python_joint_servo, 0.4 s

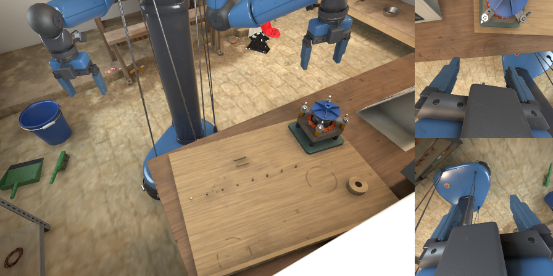R joints 12 -35 138 0 -103 -12, 215 -245 158, 0 0 -100, 0 -100 0, 94. L joints 65 -9 129 0 -114 -58, 207 482 204, 4 9 -100, 11 -99 -8, 88. Torso joints 800. Base. Camera 812 155 635, -62 -3 -79, 3 100 -6
right.servo_j([0.215, -0.617, 2.411, 0.002, -1.793, -0.215])
right.gripper.move(0.094)
left.servo_j([1.128, -0.158, 2.249, 0.003, -1.995, -1.020])
left.gripper.move(0.088)
torso.move(0.800)
base.move(0.000, 0.000, 0.000)

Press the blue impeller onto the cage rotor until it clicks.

finish()
